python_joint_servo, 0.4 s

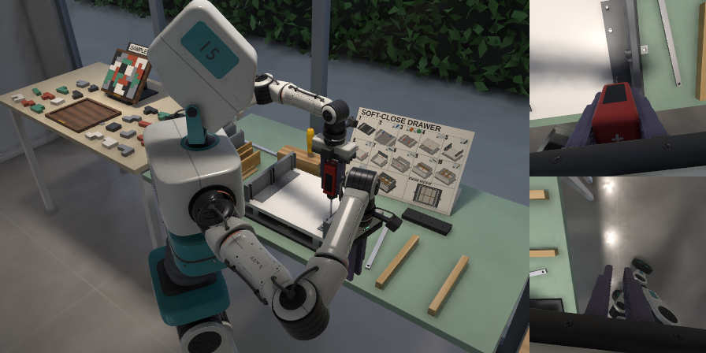R joints 107 82 -85 123 -75 107 113, 329 -360 214, 0 0 -100, -94 -35 0, 18. L joints 103 12 -92 83 102 -92 -79, 466 10 185, 0 -1 -100, 51 -86 1, 42. Torso joints 401. Base. Camera -115 -1039 1027, 27 79 -56, 94 -35 -4
right.servo_j([1.868, 1.425, -1.486, 2.150, -1.314, 1.863, 1.979])
right.gripper.move(0.018)
left.servo_j([1.792, 0.217, -1.607, 1.452, 1.789, -1.601, -1.374])
left.gripper.move(0.042)
torso.move(0.401)
base.move(0.000, 0.000, 0.000)

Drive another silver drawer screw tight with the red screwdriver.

right.servo_j([1.868, 1.421, -1.486, 2.146, -1.314, 1.864, 1.977])
left.servo_j([1.780, 0.216, -1.614, 1.451, 1.786, -1.594, -1.377])
left.gripper.move(0.032)
